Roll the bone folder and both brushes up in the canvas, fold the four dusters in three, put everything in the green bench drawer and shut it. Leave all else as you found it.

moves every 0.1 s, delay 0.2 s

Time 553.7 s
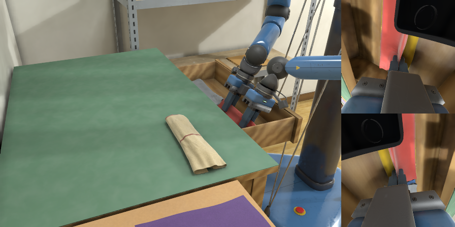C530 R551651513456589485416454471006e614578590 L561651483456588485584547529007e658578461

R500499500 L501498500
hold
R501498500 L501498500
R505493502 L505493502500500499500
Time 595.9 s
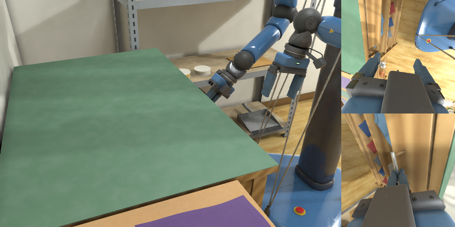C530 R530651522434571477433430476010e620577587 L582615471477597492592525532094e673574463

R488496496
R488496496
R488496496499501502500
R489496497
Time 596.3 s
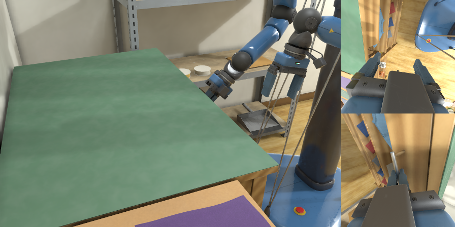C530 R528651521434571477433430477010e619578586 L582615471477597492592525532094e673574463

hold
hold
hold
hold
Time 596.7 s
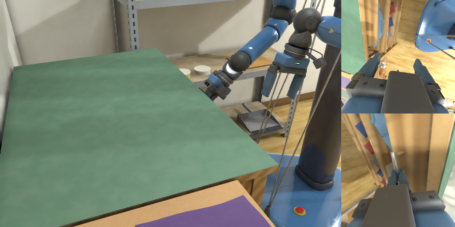C530 R526651520433571477433430477010e618578585 L582615471477597492592525532094e673574463

hold
R491496498
hold
R491496497
R490496497
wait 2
R489496497
hold
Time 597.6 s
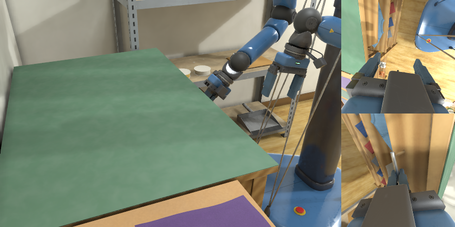C530 R526651520433571477433430477010e618578584 L583615471477597492592525532094e673574463

hold
R494496499
R499496501499500502510
R500496501499500502503
R499496501499501501516
R499496501
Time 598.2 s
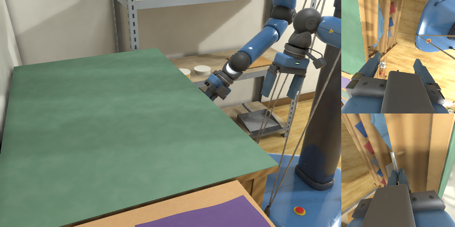C530 R526651520433571477433429477010e618578585 L582615471477597492592524532094e673574463

hold
hold
R499499499
L500500500
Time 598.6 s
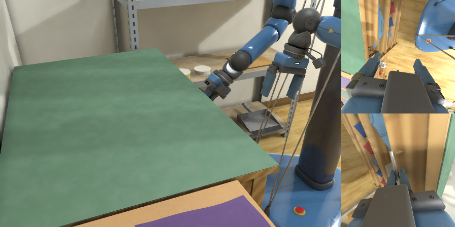C530 R526650521432570477434429478013e619578585 L582615471477597492592525532094e673574463

hold
hold
R501499501
R505495502
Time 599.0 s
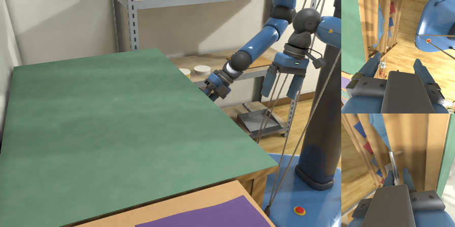C530 R526650520432570477434428478026e619578585 L582615471477597492592524532094e673574463

R510490503500500500503
R515485505
R518481507500500500516
R518479509502500496500
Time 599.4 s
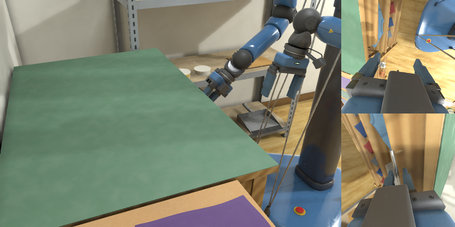C530 R527649521432570477434429478026e620577588 L582615471477597492592524532094e673574463

R516478512503500491528
R516476514503500488500
R517475516504500488514
R519474517505499488500
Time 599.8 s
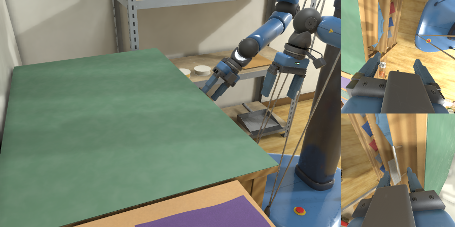C530 R536639525437575479429433476054e625575594 L582615471477597492592525532094e673574463

R521474518505499487514
R522473518504500487500
R523473519504500487513
R525472520505500487500
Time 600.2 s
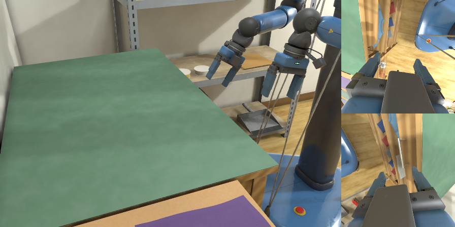C530 R544628532453586483418450472081e631572596 L582615471477597492592524532094e673574463

R524474519505501488500
R515484512503501492500
R505495504
R500500500501500500500
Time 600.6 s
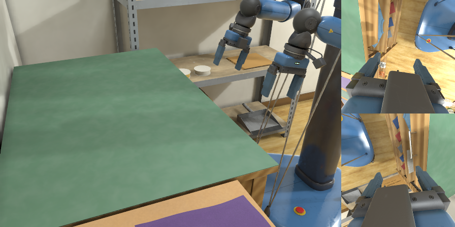C530 R555616541470595489410468470094e636571595 L582615471477597492592524532094e673574463

hold
hold
hold
hold
